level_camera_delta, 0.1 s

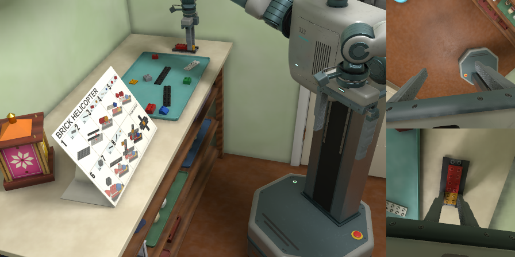R -55 930 1970, 0 100 0, 30 0 95, 35. L 332 651 809, 0 100 0, -51 0 86, 128. Base. Camera 1757, -3 60 80, 100 5 0

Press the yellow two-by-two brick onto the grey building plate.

R500500500500500500507 L500500500500500500500 B500500500
